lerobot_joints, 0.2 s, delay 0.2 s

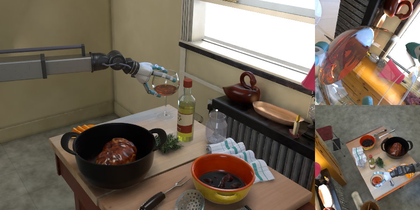R joints -28 158 158 -1 -29 0, 908 454 210, 78 41 -48, 42 23 88, 113, tips 0 -66 148, 55 32 147, -55 32 147. Torso joints 689. Camera 1131 -999 780, -16 89 -42, 98 18 1
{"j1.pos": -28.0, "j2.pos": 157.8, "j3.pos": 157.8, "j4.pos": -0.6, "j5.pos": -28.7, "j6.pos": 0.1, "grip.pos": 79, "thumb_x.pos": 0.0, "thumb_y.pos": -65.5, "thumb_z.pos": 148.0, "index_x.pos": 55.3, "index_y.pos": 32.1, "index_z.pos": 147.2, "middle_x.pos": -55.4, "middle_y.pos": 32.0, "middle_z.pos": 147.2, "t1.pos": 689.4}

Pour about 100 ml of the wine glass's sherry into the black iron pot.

{"j1.pos": -28.0, "j2.pos": 157.9, "j3.pos": 157.9, "j4.pos": -0.6, "j5.pos": -28.7, "j6.pos": 0.1, "grip.pos": 69, "thumb_x.pos": 0.0, "thumb_y.pos": -47.0, "thumb_z.pos": 148.7, "index_x.pos": 25.2, "index_y.pos": 14.4, "index_z.pos": 145.0, "middle_x.pos": -25.1, "middle_y.pos": 14.4, "middle_z.pos": 145.0, "t1.pos": 697.1}
